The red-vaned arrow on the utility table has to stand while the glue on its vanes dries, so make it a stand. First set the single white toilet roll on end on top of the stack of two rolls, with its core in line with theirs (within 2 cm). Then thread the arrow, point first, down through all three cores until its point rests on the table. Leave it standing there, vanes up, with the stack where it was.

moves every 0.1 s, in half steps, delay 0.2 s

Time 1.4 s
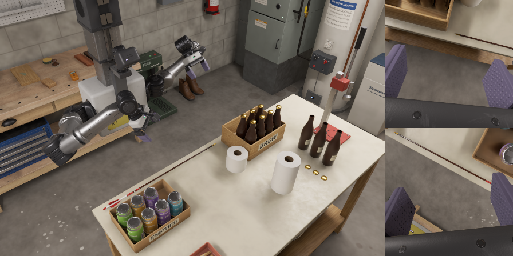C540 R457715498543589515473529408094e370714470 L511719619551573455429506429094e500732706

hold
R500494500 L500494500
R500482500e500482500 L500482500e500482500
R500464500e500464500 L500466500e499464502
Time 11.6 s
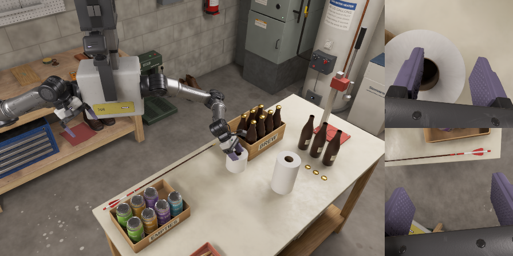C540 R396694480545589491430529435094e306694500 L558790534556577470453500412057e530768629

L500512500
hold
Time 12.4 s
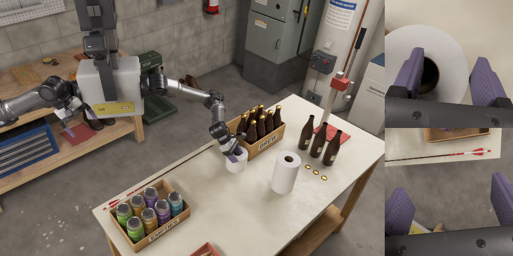C540 R396694480545589491430529435094e306694500 L557793534557577470453500412055e530768629

L500500500500500500493
L500500500500500500493
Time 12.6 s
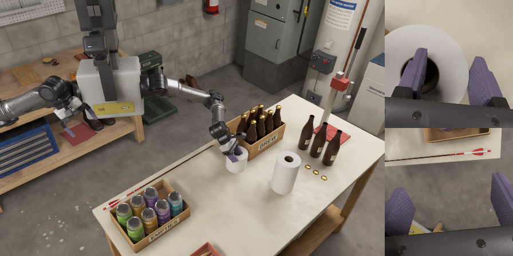C540 R396694480545589491430529435094e306694500 L557793534557577470453500412047e530768629

L500502500500500500493
hold
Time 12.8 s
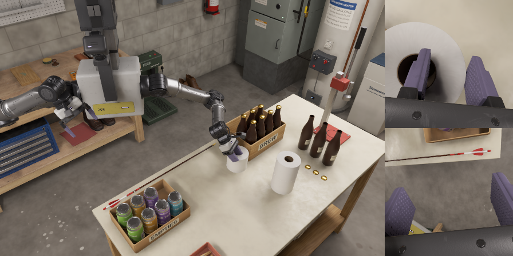C540 R396694480545589491430529435094e306694500 L557792534557577470453500412041e530768629

L500502500500500500493
L500502500499500502493
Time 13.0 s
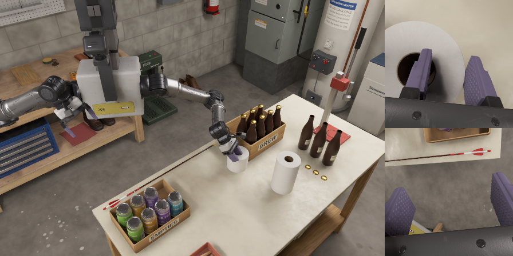C540 R396694480545589491430529435094e306694500 L557792534557577470453500412040e530768629

hold
L500502500499500502492
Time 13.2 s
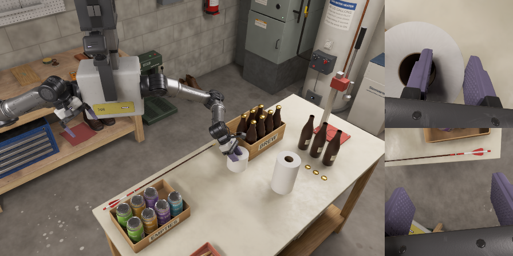C540 R396694480545589491430529435094e306694500 L557792534557577470453501412039e530768629

hold
hold
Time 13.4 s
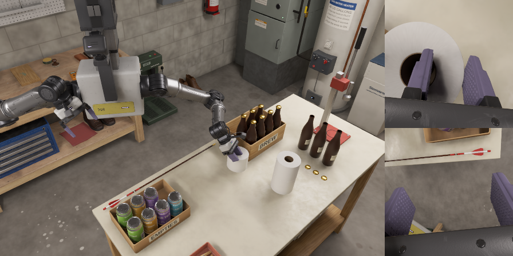C540 R396694480545589491430529435094e306694500 L557792534557577470453500412037e530768629

hold
L499486502
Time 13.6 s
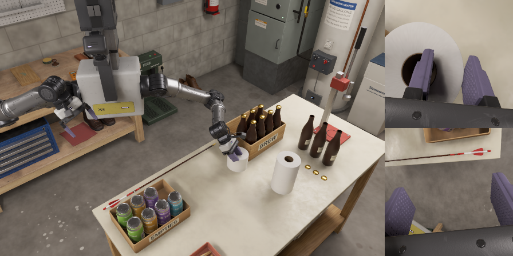C540 R396694480545589491430529435094e306694500 L557792534557577470453500412036e530768629

L501466503500500500492
L503440499
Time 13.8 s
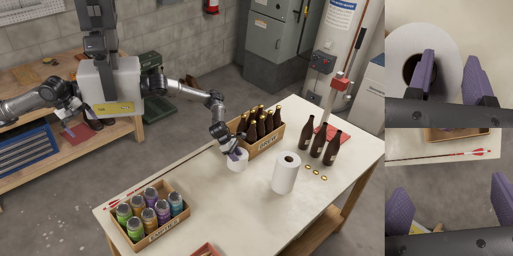C540 R396694480545589491430529435094e306694500 L557792534556577470453500412036e530768629

L505424496
L508406493500504500500
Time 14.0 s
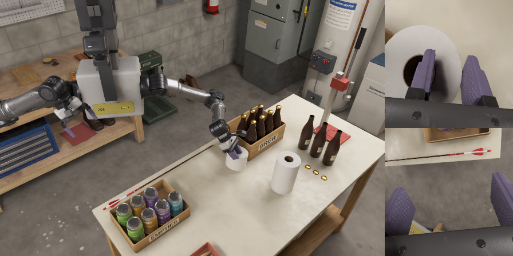C540 R396694480545589491430529435094e306694500 L558786534556577470453500412033e531766629

L513394493500506500493
L516388491501508498500
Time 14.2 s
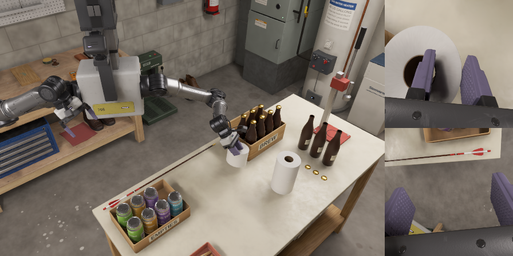C540 R396694480545589491430529435094e306694500 L558777534556577469452500412033e534763627

L518388487503508499500
L523388483503508499500
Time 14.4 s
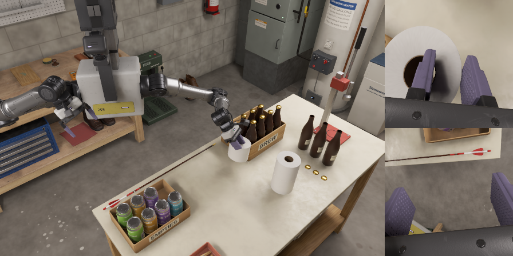C540 R396694480545589491430529435094e306694500 L559768533555577468450500413033e535761626

L529390480501508498500
L540398472501508498500
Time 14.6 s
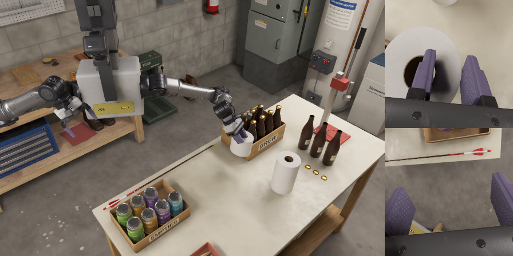C540 R396694480545589491430529435094e306694500 L561757532554577467447501415032e538756623

L554410464501508498500
L571428454501508498500
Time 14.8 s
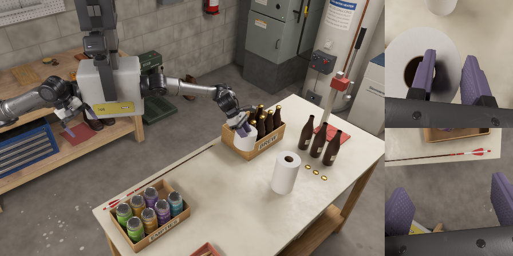C540 R396694480545589491430529435094e306694500 L564746530554577466445501417032e541750619

L583450448501508498500
L592472441501508498500
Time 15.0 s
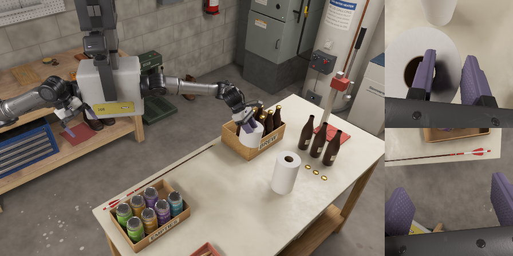C540 R396694480545589491430529435094e306694500 L573735524553577464442502419032e545738613

L595486438501510498500
L595498438501510498500
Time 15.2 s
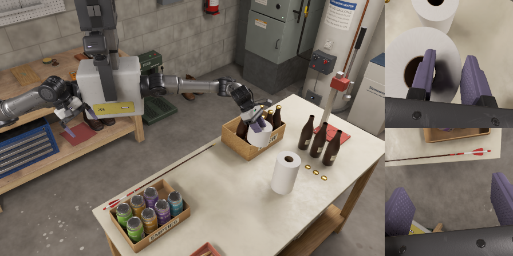C540 R396694480545589491430529435094e306694500 L582732518552577463439503420032e546730609

L595504440499508497500
L588512443499506497500
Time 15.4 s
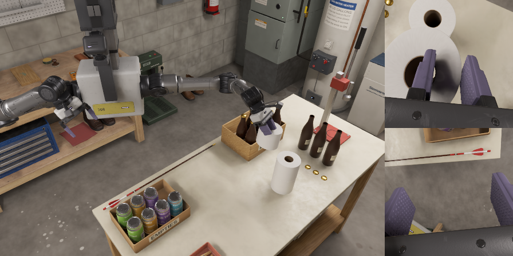C540 R396694480545589491430529435094e306694500 L589731513551577462437503422032e546725607

L580520450
L560524462501502498500
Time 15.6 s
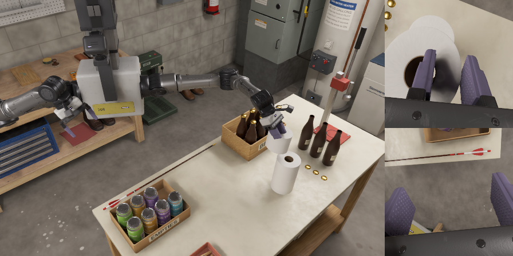C540 R396694480545589491430529435094e306694500 L599732507550577460435503424032e546715601

L541524475
L522518489
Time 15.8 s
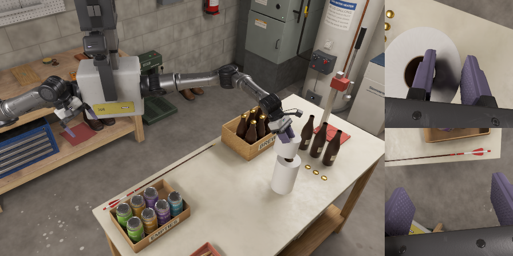C540 R396694480545589491430529435094e306694500 L606734502550577460434503425032e545708594

L508510498
hold
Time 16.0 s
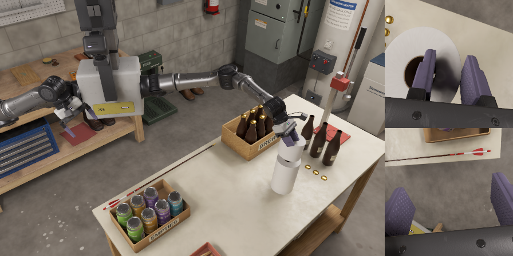C540 R396694480545589491430529435094e306694500 L610736500550577460434504425032e544705588

hold
hold
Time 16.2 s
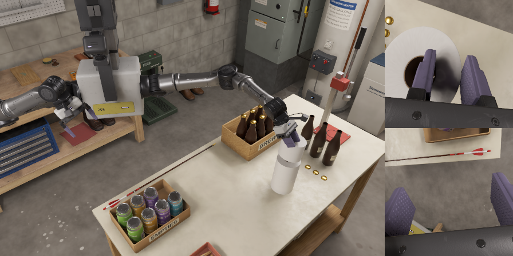C540 R396694480545589491430529435094e306694500 L610736500550577460434504425032e544705588

hold
L502502501
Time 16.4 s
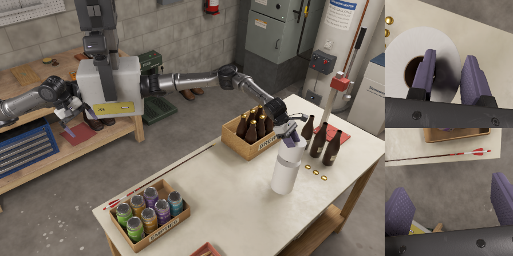C540 R396694480545589491430529435094e306694500 L610737500550577460434504425032e544705588

hold
hold
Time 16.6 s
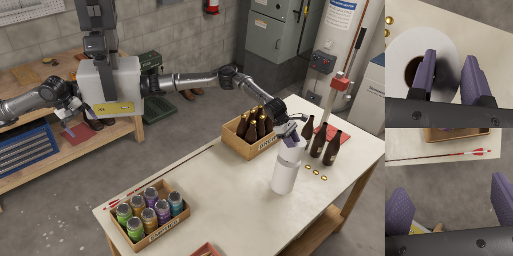C540 R396694480545589491430529435094e306694500 L610737500550577460434504425032e544705588

hold
L500506500
